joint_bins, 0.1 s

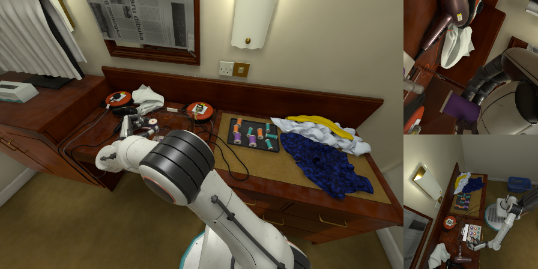R joints -72 39 92 -119 73 29, 522 553 184, 83 -49 -26, 50 87 -1, 32, tips 22 40 177, 34 93 178, 9 93 178, -14 61 80, -31 59 72. Torso joints 434. Base. Head 13 48. Camera 18 176 747, 65 15 -74, 22 -98 0

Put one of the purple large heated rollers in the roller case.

128 130 129 127 129 130 31 128 128 128 128 128 128 128 128 128 128 128 128 128 128 128 128 128 128 128 128 128
